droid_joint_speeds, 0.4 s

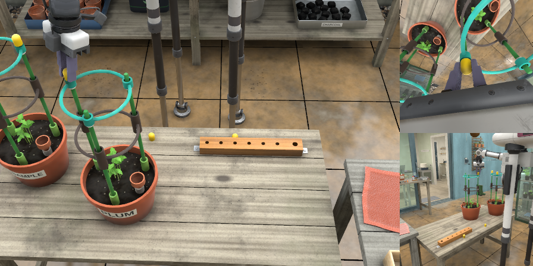R joints 63 106 -77 92 94 -94 61, 790 -157 508, 23 -13 -97, 49 87 0, 21. Torso joints 673. Base. Camera 1510 331 1218, -63 -15 -76, -20 98 -3

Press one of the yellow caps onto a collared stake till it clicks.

[0.00, 0.00, 0.00, 0.00, 0.00, 0.00, 0.00, 0.60, 0.000, 0.000, 0.000, 0.000]
